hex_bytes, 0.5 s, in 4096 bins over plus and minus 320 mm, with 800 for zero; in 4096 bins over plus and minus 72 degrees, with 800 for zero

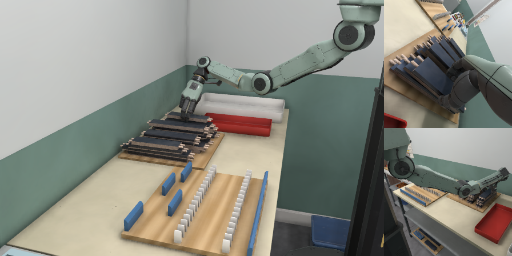R -6 519 1687, -24 97 8, -33 -1 -94, 55, tips 20 18 149, 30 92 150, 8 92 150, -13 49 73. Base. Camera 1443, 1 33 94, 100 -2 0

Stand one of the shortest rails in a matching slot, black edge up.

94D6EE7898897FB9F3A6B8008008008068058048008008008008087EA800800800
